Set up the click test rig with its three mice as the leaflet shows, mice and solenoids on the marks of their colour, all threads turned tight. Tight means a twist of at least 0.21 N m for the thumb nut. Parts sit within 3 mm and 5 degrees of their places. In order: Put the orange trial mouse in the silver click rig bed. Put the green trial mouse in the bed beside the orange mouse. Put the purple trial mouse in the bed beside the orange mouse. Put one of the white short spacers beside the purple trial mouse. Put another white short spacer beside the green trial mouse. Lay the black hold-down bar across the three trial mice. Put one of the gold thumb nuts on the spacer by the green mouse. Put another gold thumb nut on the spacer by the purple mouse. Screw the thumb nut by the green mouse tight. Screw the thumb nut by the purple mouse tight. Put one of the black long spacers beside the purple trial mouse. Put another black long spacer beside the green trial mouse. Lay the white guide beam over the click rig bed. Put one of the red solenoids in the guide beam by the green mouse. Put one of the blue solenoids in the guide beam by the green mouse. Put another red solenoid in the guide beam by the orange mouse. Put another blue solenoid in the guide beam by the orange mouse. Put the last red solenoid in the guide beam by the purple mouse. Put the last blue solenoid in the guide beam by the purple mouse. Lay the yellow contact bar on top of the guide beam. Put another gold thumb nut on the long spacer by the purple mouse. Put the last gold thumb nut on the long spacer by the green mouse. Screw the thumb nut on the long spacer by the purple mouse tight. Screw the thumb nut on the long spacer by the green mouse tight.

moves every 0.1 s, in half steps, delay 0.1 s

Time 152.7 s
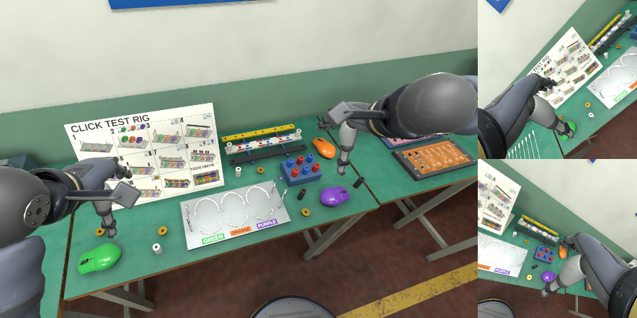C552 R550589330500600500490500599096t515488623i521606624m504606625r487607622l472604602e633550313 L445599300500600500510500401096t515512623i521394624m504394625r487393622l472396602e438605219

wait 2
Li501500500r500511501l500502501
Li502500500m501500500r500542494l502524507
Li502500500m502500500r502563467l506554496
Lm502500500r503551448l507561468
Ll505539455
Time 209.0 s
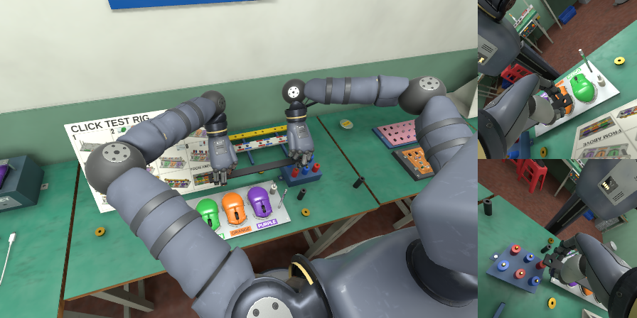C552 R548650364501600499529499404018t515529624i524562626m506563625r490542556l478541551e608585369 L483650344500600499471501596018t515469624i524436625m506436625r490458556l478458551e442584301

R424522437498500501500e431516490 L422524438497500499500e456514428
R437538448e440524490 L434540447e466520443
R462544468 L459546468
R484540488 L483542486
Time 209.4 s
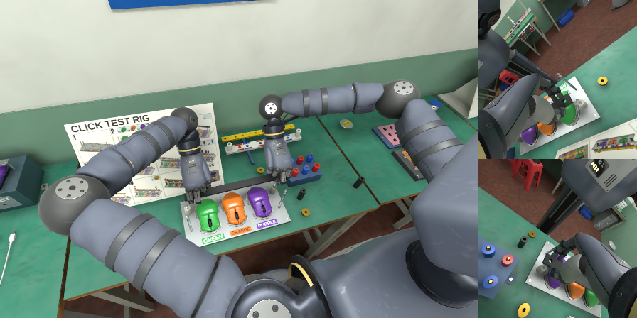C552 R533656351501600498529498404018t515529624i524562626m506563625r490542556l478541551e596589367 L467656332501600499471502596018t515469624i524436625m506436625r490458556l478458551e435588289

R498524501 L498526496
R503508501
hold
hold
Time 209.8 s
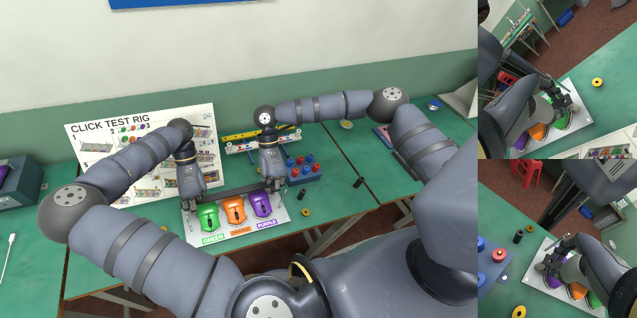C552 R532661351500600498529498404018t515529624i524562626m506563625r490542556l478541551e595591367 L466660331501600498471502596018t515469624i524436625m506436625r490458556l478458551e435589289

L498500501
R499502503 L499504503
R500506504 L500508504
R499510503 L500510504
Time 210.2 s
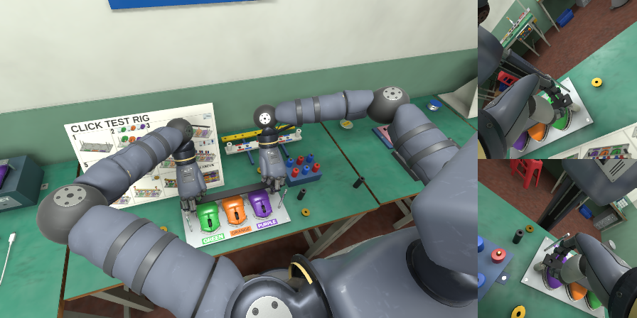C552 R532661351500600498529498404018t515529624i524562626m506563625r490542556l478541551e595591367 L466661331501600498471502596018t515469624i524436625m506436625r490458556l478458551e435589289

R500510500 L499510503
R500512500 L500512500
R500510500 L502510499
L500506500
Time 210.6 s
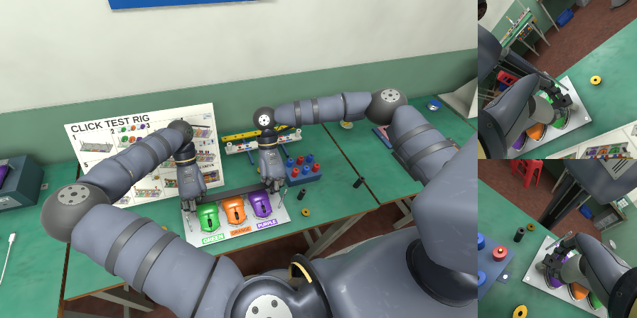C552 R532663351500600498529498404018t515529624i524562626m506563625r490542556l478541551e595593367 L466663332501600498471502596018t515469624i524436625m506436625r490458556l478458551e435590290

hold
hold
R502510499 L502510499
R502522499t501523492m500490496r499501499e493506499 L502520499
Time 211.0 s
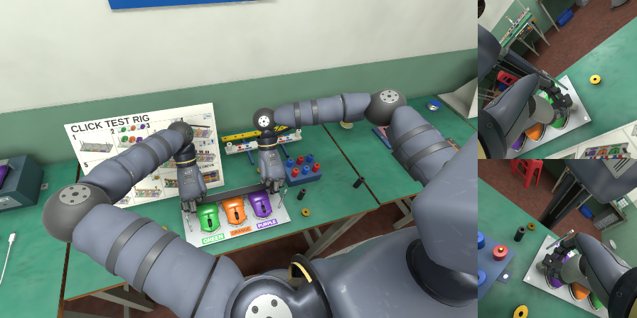C552 R532664351500600498529498404018t515529624i524562626m506563625r490542556l478541551e595594368 L466664332501600498471502596018t515469624i524436625m506436625r490458556l478458551e435591290

R500524500 L500524500
R500518500 L500520500
R500514500
R500504500 L500502500
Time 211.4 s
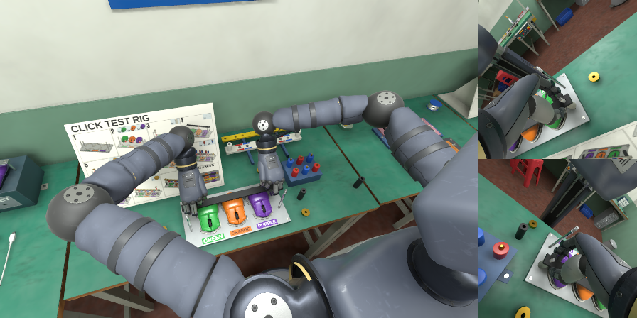C552 R532668351500600498529498404018t515529624i524562626m506563625r490543556l478541551e594595367 L466668332501600498471502596018t515469624i524436625m506436625r490458556l478458551e435593291

hold
hold
R500500500t501517495i499490497m500492497 Lt502484495i499508497m499509496r500499500
R500496500t500506499i500497499m500497499 L500496500t501495499i499503499m500503499
R500478500t500499500i500501500m500501500 L500478500t500501500i500499500m500499500r500501500
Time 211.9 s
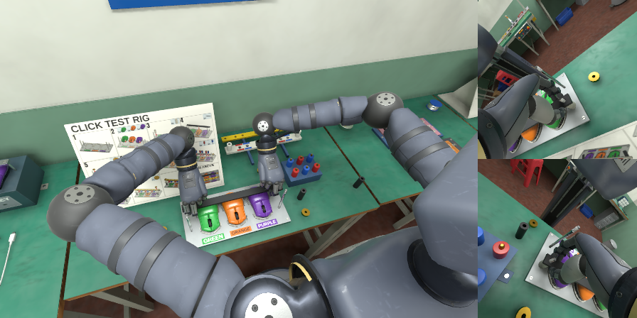C552 R532668351500600498529498404019t515528625i524563626m507563625r490543556l478541551e594595367 L466668332501600498471502596019t515470624i524435625m506436625r490457556l478458551e435593291

R500458500499504498500t500498500i499502500m500502500 L499454498500498500500t500502500i500498500m500498500r500501500e498474488
R499442503500520500500t500497500i499503500m500503500e526484506 L495424496500488500500t500502500i500496500m500497500
R499434510502538499500t500501500i499500500m500500499e542482509 L491406491500478500500t500499500i500499500m500500499
R495436528502550499500t500497500i500506500m500504500r500499502l500500502e545474507 L478414480500476500500t500506500i500494500m500494500r500500503l500501503
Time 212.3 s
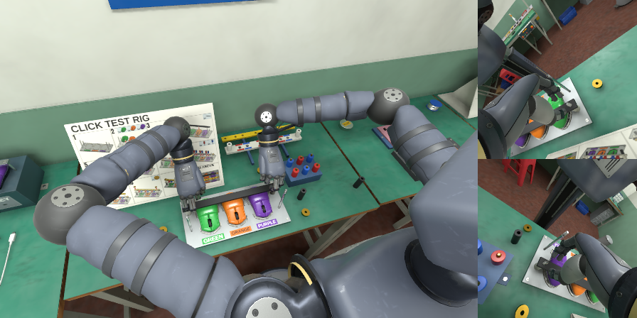C552 R532659352500600498519498402024t515526625i523565626m507566625r490543556l478541551e597593368 L465656331501600499465502594024t515472624i524432625m506433625r490458556l478458551e435588288

R489446547500554500500t500494500i500509500m500508500r500499504l501497503e538488507 L462436468500476500500t500507500m500494500r500501503
R483466564500554500500i501508499r501497505l501498505e531508506 L443472458501476502500t500507500r500501507l501502506
R481490572500554500500r500499506l500499502 L432508451501476502500l500501503
R481518570502556499500r500500504l500500502 L436550451500474500500m500499500r500500503l500500503
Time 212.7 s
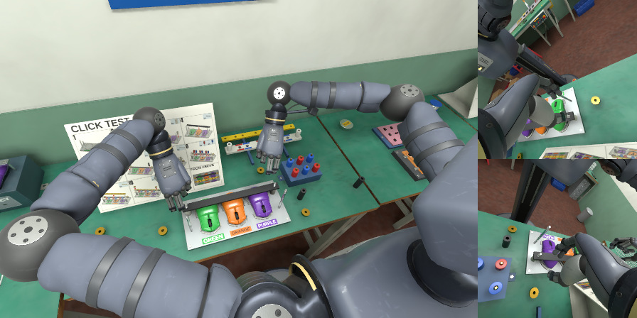C552 R529649365500600499474499403038t514520625i524573625m507573625r490540561l478539556e606591370 L454646322500600500447500585036t515479624i524427625m506427625r490460562l478460556e430586271

R484542562502556499500r500500504l500500502 L445578457500472500500r500500502l500500502
R488562545503554501500r500500502e521522505 L461594471501472502500r500500502
R492572532503554501500r500500502l501500502 L480594484501474502500
R498570517501548502500i500499500l501500502 L492574493499482503500r500500502l501500501
